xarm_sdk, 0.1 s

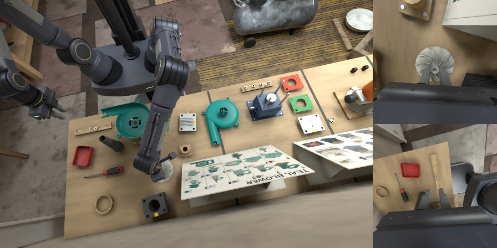R 308 -271 242, 0 0 -100, -99 12 0, 22. L 580 57 27, 0 0 -100, 99 17 0, 21. Base. Camera 714 242 888, -36 -3 -93, 19 98 -10
right.set_servo_cartesian([308.3, -270.9, 241.6, -179.9, -0.1, -96.8])
right.set_gripper_position(170)
left.set_servo_cartesian([580.3, 56.7, 27.4, 179.9, 0.2, 99.7])
left.set_gripper_position(165)
base.move(0.0, 0.0, 0.0)

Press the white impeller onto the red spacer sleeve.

right.set_servo_cartesian([308.2, -271.0, 241.5, -179.9, -0.1, -96.8])
left.set_servo_cartesian([580.5, 56.3, 26.9, 179.8, 0.1, 99.7])
left.set_gripper_position(3)
base.move(0.2, 0.2, 0.0)
